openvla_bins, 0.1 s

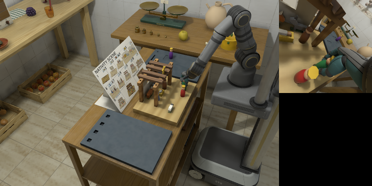R 274 -54 1487, 4 75 67, -22 -64 73, 22, tips 13 21 105, 18 57 106, 3 56 105. Base. Camera 1052, -5 -74 -67

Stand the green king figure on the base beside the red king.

128 130 129 129 126 130 24 128 128 128 128 128 128 128 128 128 128 128 128
